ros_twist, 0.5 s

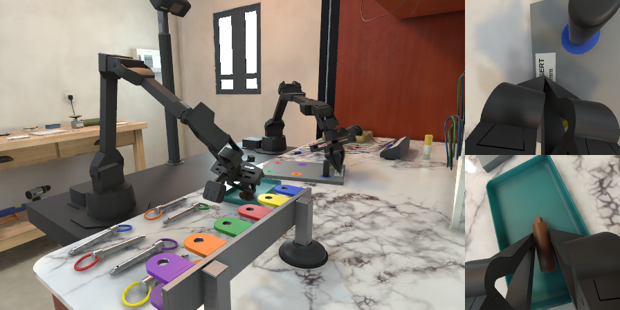R 391 -240 17, -2 60 -80, 100 -2 -4, 18. L 538 78 24, 36 -13 -92, -93 2 -37, 0. Camera 835 -868 312, -60 76 -24, 79 62 -3

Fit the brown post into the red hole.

right_twist: {linear: {x: -0.036, y: 0.067, z: 0.071}, angular: {x: -0.43, y: -0.02, z: 0.38}}
right_gripper: {position: 0.008}
left_twist: {linear: {x: 0.000, y: 0.000, z: 0.000}, angular: {x: 0.00, y: 0.00, z: 0.00}}
left_gripper: {position: 0.000}
